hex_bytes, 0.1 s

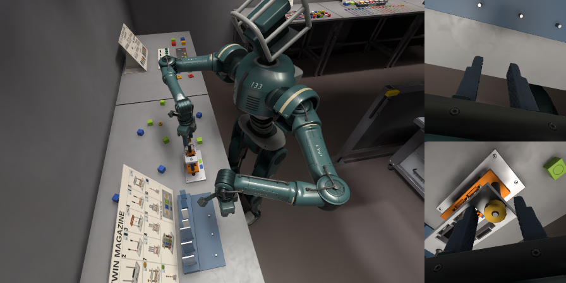R -130 766 708, 0 100 0, 31 0 95, 48. L 35 772 344, 0 100 0, -19 0 98, 32. Base. Camera 919, -1 74 67, 100 1 0

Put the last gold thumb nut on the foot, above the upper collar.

8047F478D80080080090E800800800800800800B4D800800800
